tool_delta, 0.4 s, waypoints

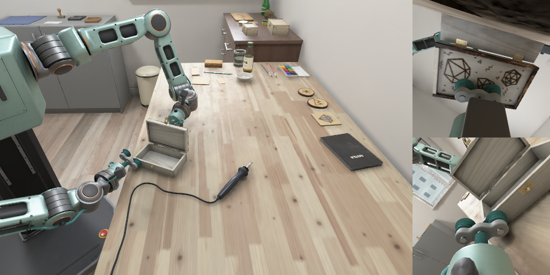R -247 554 629, 41 5 91, 75 56 -37, 0. L -137 493 691, -36 12 -93, 93 0 -36, 0. Camera 587, 0 60 80, 100 0 0

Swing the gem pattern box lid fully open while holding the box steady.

R498502498502500501500 L510502486498478498500
